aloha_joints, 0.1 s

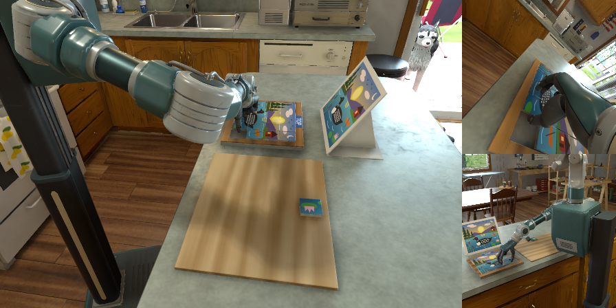R joints 73 41 -100 105 73 -27 -2, 482 33 965, 6 16 -99, 34 92 16, 58, tips 15 10 124, 24 83 125, 7 83 126, -10 40 66, -21 39 59. Torso joints 824. Base. Camera 286 -835 1472, 15 80 -58, 98 -20 -2
[1.268, 0.712, -1.748, 1.835, 1.271, -0.468, -0.043, 0.60, 0.015, 0.010, 0.124, 0.024, 0.083, 0.125, 0.007, 0.083, 0.126, -0.010, 0.040, 0.066, -0.021, 0.039, 0.059, 0.824, 0.000, 0.000, 0.000]

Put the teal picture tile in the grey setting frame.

[1.269, 0.715, -1.748, 1.837, 1.274, -0.468, -0.046, 0.60, 0.015, 0.011, 0.124, 0.024, 0.083, 0.125, 0.007, 0.083, 0.126, -0.010, 0.040, 0.066, -0.021, 0.039, 0.059, 0.824, 0.000, 0.000, 0.000]
